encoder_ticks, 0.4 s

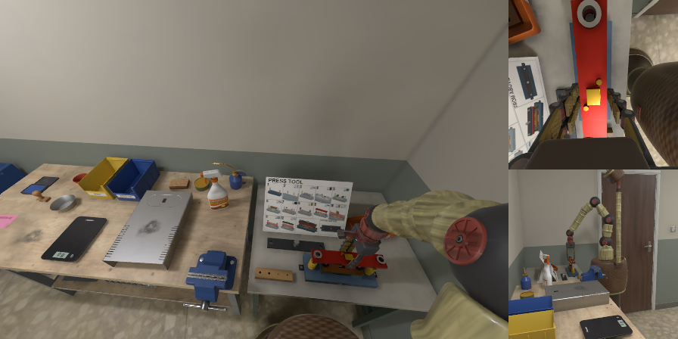R joints 26 -10 36 117 0 36 66, 372 -170 1000, 0 0 -100, -100 4 0, 49. Torso joints 255. Base. Camera 58 193 1752, 73 3 -68, 5 -100 0
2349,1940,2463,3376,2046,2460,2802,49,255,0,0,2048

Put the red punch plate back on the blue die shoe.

2351,1959,2487,3375,2050,2415,2796,37,255,0,0,2048
